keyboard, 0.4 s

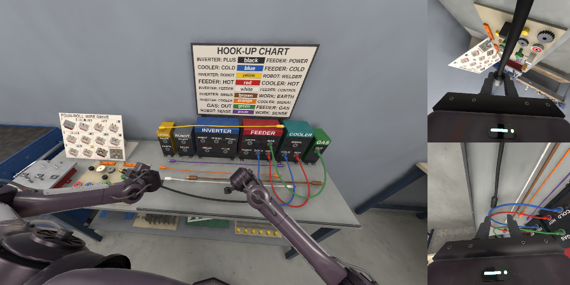R 201 595 335, 50 83 24, -20 -15 97, 36. L -405 556 414, -79 39 47, -31 41 -86, 23. Base. Camera 1608, 0 66 75, 100 0 0

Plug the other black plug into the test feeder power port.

R> a13 f59 k4 e8 l3 L> a37 r23 w7 i4 e1 j3 x23
